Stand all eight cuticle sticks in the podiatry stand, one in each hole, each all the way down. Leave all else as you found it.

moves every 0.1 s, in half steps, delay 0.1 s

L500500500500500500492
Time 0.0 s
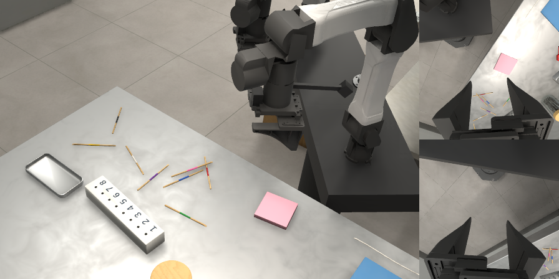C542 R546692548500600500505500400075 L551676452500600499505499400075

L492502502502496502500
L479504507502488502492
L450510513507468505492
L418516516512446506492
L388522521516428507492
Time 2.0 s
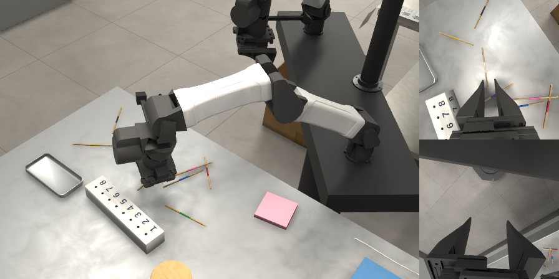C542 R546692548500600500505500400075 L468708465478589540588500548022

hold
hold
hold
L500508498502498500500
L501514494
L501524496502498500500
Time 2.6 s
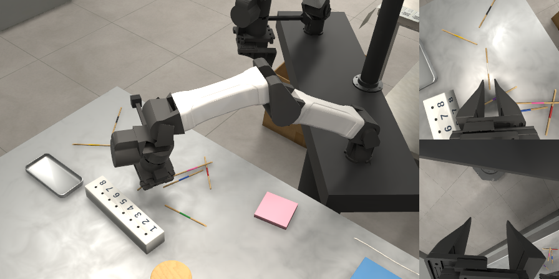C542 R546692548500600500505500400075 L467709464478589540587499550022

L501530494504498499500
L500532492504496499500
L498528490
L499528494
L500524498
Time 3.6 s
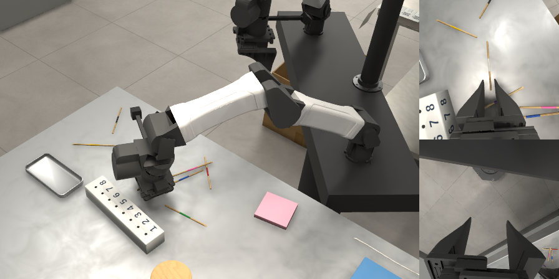C542 R546692548500600500505500400075 L466715463476588542586499551022

L502528500
L503528497500498498500
hold
L502528500497500497500
L503528497497500495478
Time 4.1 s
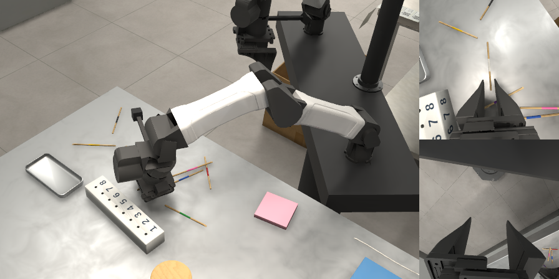C542 R546692548500600500505500400075 L466715463475587543586499551022

L503528497
hold
hold
hold
hold
L503512497497500497506
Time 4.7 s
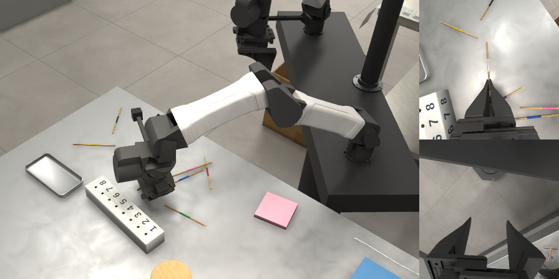C542 R546692548500600500505500400075 L466715463475587543586500551003

L502496498496500499500
L499480504490508502500
L494462501482516510500
L487446495471532527500
L478442486461546544500
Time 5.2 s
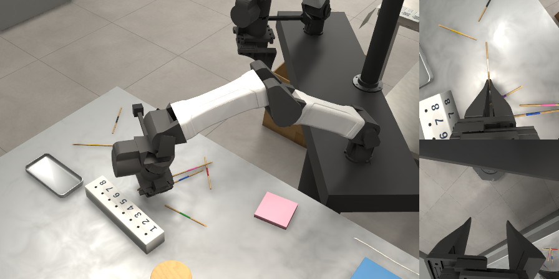C542 R546692548500600500505500400075 L466711463474589538590508543003

L473444479450558552500
L468444476441564556500
L467446473434566554500
L466442467430566553500
L465438461427562551500
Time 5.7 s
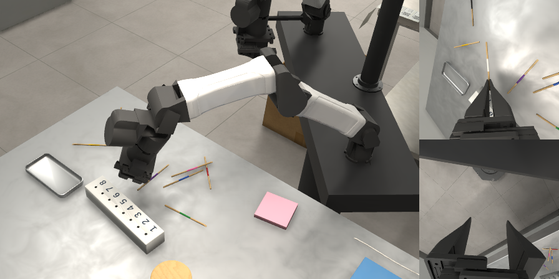C542 R546692548500600500505500400075 L459700458452586518585550487003

L466434456425560548500
L463428453420556545500
L460422452415554542500
L461418447412550538500
L465420442410546537500
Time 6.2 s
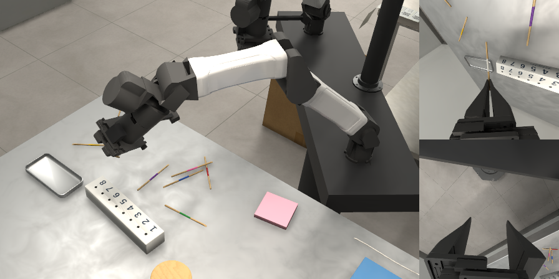C542 R546692548500600500505500400075 L451686448429570496549546426003

L471432443413538532500
L477450452422530526500
L485478469443520519500
L491500488466512512500
L496512501483506506500
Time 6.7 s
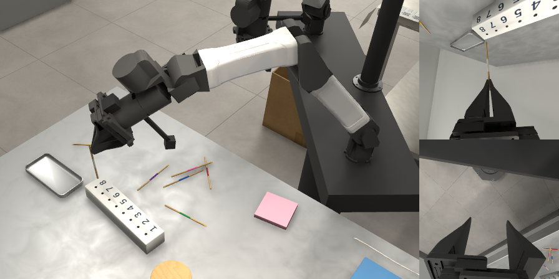C542 R546692548500600500505500400075 L446679439415550481525507403003

L496512509495502503500
L498506511
L500500508
L499496504
hold
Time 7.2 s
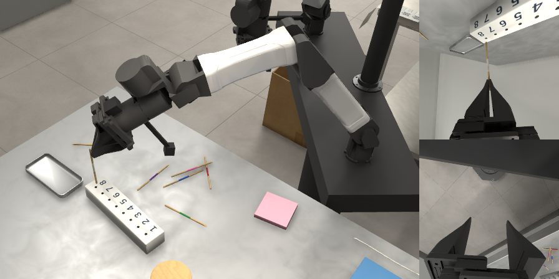C542 R546692548500600500505500400075 L446682440415549482525506403003

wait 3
L500500502
L500506500500500500500
L500512498
L498512500
L496516501
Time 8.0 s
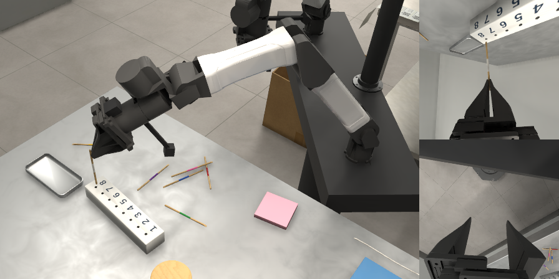C542 R546692548500600500505500400075 L446682440415549481525506403003

L496518499
L498520498500498498500
L498522500
L501520496
hold
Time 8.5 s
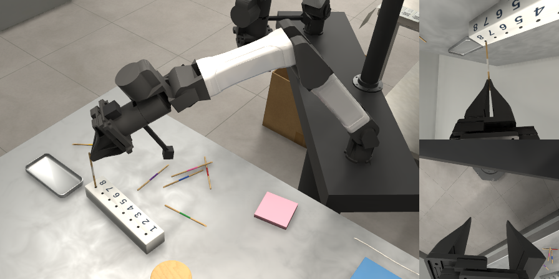C542 R546692548500600500505500400075 L446684439415549481525506403003

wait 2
L500512500
hold
L502512500498500500500
L501512504496502501500
L503518503494502501500
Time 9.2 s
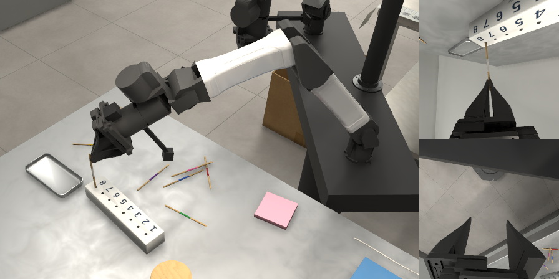C542 R546692548500600500505500400075 L446686440415548481525505403003

L501516504
L501518504495500503500
L501518504495500503500
L503524503494500501500
L502524502496500499500
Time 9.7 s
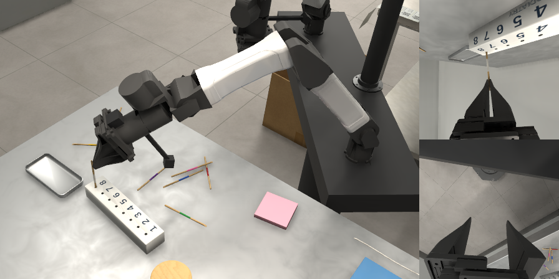C542 R546692548500600500505500400075 L446692441414547480524502403003

L500516500
L502516500500500498500
hold
hold
L503516503499500496513
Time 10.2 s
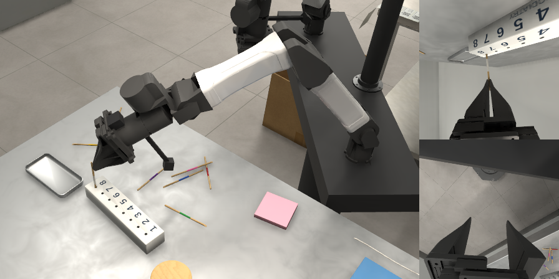C542 R546692548500600500505500400075 L446692441414546479524502403003

L502518502
hold
hold
L506506501
L511496502500500500500
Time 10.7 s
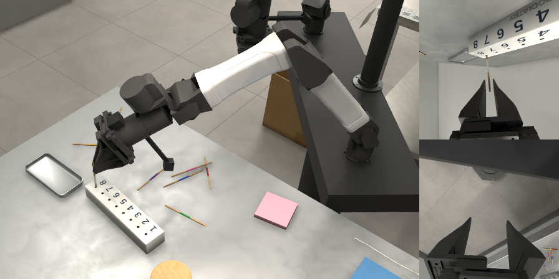C542 R546692548500600500505500400075 L446692440414546479524501403016

L522486505502500500500
L538476506506498501500
L552476503518492500506
L564490494534482496500
L570510484553470490500
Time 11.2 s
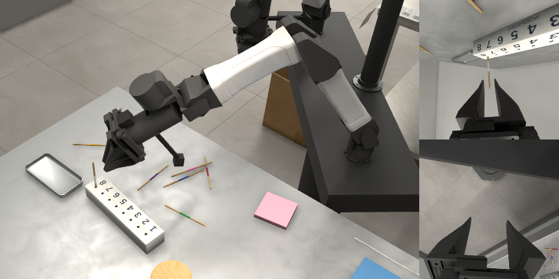C542 R546692548500600500505500400075 L454691441416550480528510405022

L573528477569462487500
L575534477578454484500
L577532479582450484500
L576524481582446482500
L572516482580444484500
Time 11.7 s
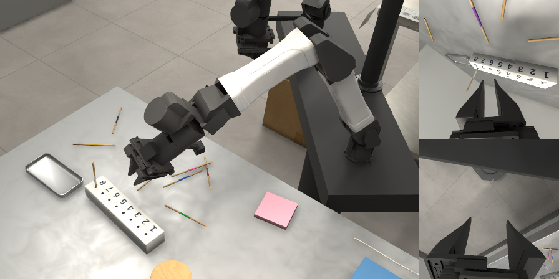C542 R546692548500600500505500400075 L470698436428569487560551438022

L570512484578440484500
L568510483577438485500
L566516483576436481500
L564526484575436479500
L564528484573434479500
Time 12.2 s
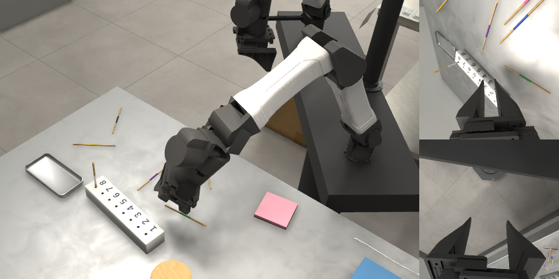C542 R546692548500600500505500400075 L484702432442581500581558505022

L564528484573432479500
L564528484573432477500
L562524482570432476500
L557520481567432477500
L553518482563434478500
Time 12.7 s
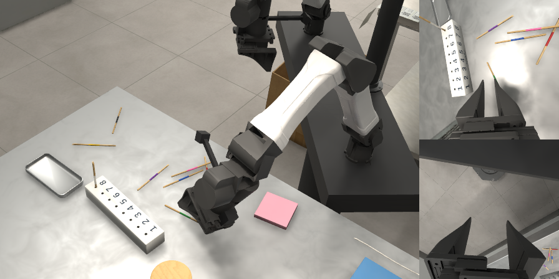C542 R546692548500600500505500400075 L498707427451585519565522572022

L544518484553444480500
L532512489540460485500
L519506492523478491500
L510506498511490495500
hold
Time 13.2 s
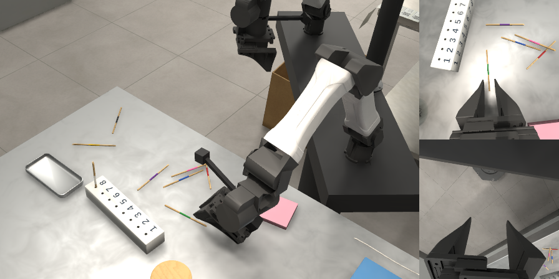C542 R546692548500600500505500400075 L503708425453585526548500588022

L504506501
L504504501504498499500
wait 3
L502508502502500500500
L502512502500502500500
L503520497498504500500
L503528493
